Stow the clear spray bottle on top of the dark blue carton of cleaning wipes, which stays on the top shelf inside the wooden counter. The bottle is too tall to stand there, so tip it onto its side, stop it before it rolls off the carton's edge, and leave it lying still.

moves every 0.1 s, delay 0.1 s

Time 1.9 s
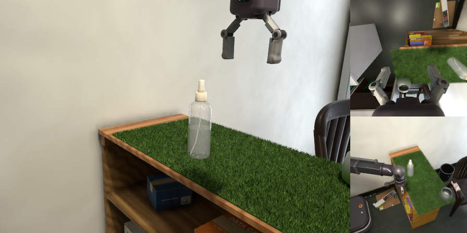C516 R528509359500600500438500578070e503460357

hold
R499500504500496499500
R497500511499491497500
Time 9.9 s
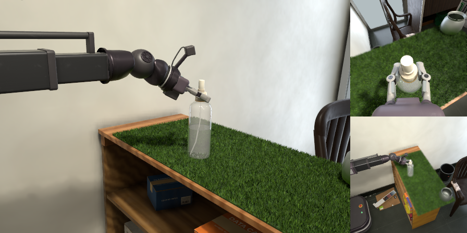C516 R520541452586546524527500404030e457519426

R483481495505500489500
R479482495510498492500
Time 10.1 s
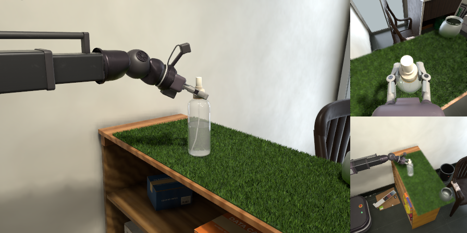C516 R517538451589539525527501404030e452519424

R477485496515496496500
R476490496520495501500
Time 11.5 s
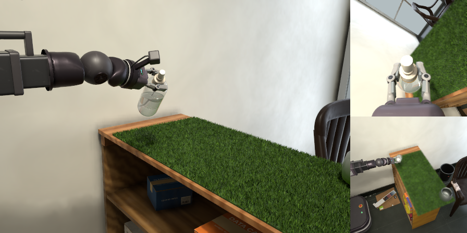C516 R490530447568524569521585451030e435519399

R481497498519495520500
R478497497518492520500
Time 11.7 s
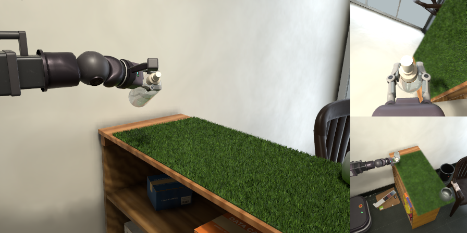C516 R486530447563523575509593464030e434519396

R475496496516489519500
R471495496513486517500
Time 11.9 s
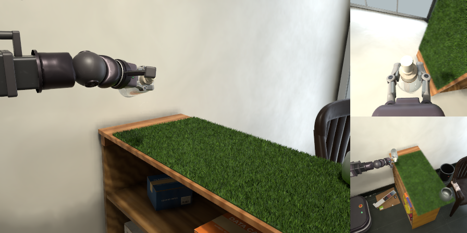C516 R481529446554522581497597476030e433519393

R471495496509485513500
R477496497506488507500
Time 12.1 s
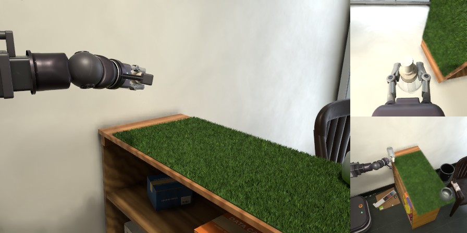C516 R474528445542520588488598484030e432519389

R486497498503492503500
R494499500501496502500
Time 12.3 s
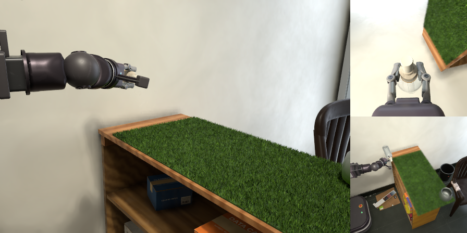C516 R470528445535518592486598486030e431519388

hold
R500499500
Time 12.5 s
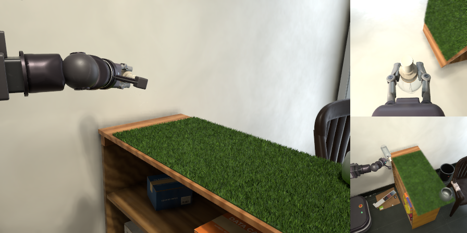C516 R469528445532519593485598486030e432518388

R500499500501500501500
hold
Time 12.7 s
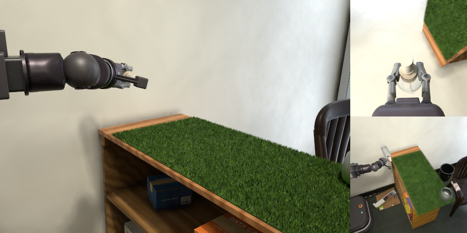C516 R469528445532519593485598485030e431519388

hold
R500499500501500500500
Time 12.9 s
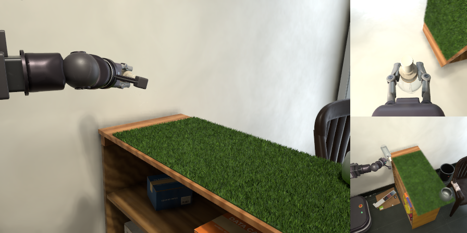C516 R469528445532519593485598486030e432519388

R500500500
R500502500
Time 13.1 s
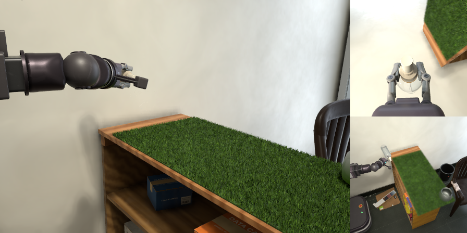C516 R469528445532518593485598486030e432519388

R500506500e500506500
R500509500e500510500
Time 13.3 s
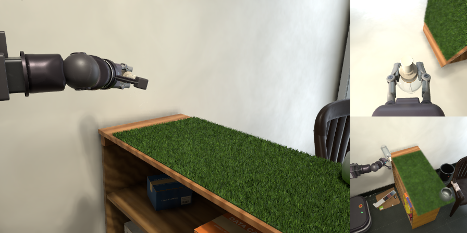C516 R469528445532518593485598486030e432520388

R500513500e500513500
R500516500e500517500
